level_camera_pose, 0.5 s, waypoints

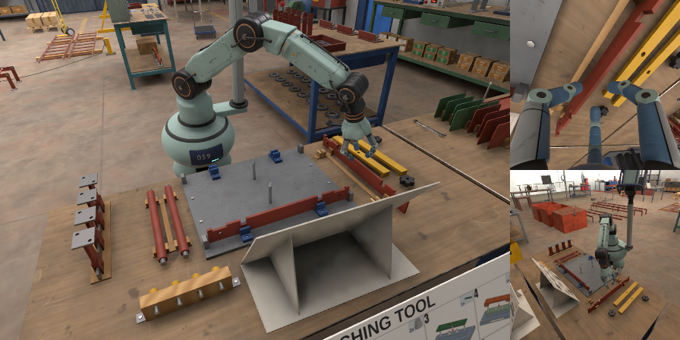R 334 568 874, 26 96 12, 86 -29 42, 44, tips 0 -30 147, 26 15 147, -25 15 146. Base. Camera 676, -2 58 81, 100 4 0
R583642468526596512586471542044t500500500i500500500m500500500 B500500500

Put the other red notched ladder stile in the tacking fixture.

R588648472528595511588470536044
